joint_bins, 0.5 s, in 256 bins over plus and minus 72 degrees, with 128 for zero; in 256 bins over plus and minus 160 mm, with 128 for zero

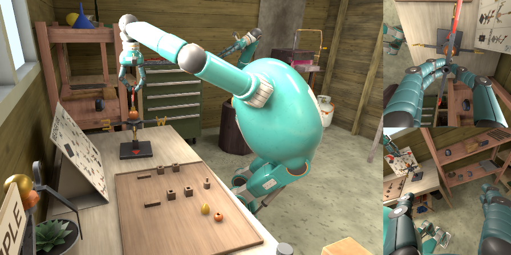R joints 57 74 72 139 -55 112 -38, 285 -295 361, 70 51 -50, 48 -85 -21, 126, tips 0 -75 146, 12 74 147, -12 74 147. L joints -36 137 87 70 -69 107 57, 530 360 284, 0 -1 -100, 84 55 -1, 8, tips 0 14 145, 12 -10 146, -12 -13 147. Torso joints 349. Base. Camera 20 1261 525, 26 -89 -37, -96 -29 2

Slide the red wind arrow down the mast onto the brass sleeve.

128 128 128 128 128 128 128 255 128 128 128 128 128 128 128 128 128 127 127 126 125 129 126 131 0 128 128 128 128 128 128 128 129 127 128 128 128 128
